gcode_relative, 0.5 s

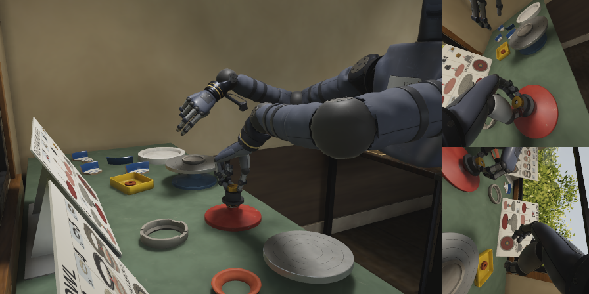R 620 -334 212, 66 -13 -74, 27 96 7, 53, tips 15 13 124, 24 81 125, 6 80 125, -10 40 66, -22 39 59. L 498 -105 98, 0 1 -100, -71 71 1, 22, tips 16 -29 124, 24 -65 125, 6 -66 125, -10 -40 61, -21 -41 55. Base. Camera 644 800 434, -12 -96 -24, -99 12 0

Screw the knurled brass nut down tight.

T1 G91 G1 X0.0 Y0.0 Z0.0 A0.0 B0.0 C0.0 S53.1
T2 G91 G1 X0.9 Y0.0 Z-0.6 A0.2 B0.1 C-39.4 S7.1
T2 M100 (ring) 0.1 -1.2 -2.4
T2 M100 (little) -0.7 -0.1 -3.0
